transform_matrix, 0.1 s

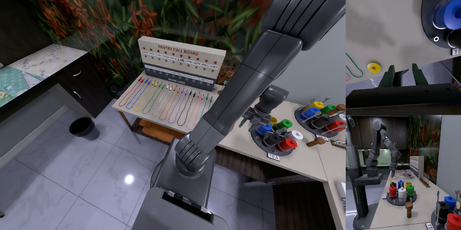R 343 -244 118, -16 3 -99, -21 -98 1, 41. Base. Camera -102 25 699, 53 21 -82, 37 -93 0
matrix: 0.964 -0.210 -0.160 0.343 -0.208 -0.978 0.029 -0.244 -0.163 0.006 -0.987 0.118; gripper: 0.041
base: 0.000 0.000 0.000

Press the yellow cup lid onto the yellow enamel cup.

matrix: 0.959 -0.210 -0.193 0.330 -0.206 -0.978 0.039 -0.192 -0.197 0.003 -0.980 0.109
